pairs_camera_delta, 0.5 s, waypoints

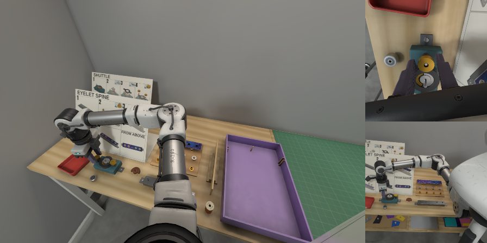R -394 162 623, 0 75 66, 0 -66 75, 32. Base. Camera 592, 0 -76 -65

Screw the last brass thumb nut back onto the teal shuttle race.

position x=+1 y=+0 z=+0 rotation rx=+0.1 ry=-45.0 rz=-39.5 | base forward=+0 left=+0 turn_left=+0.0
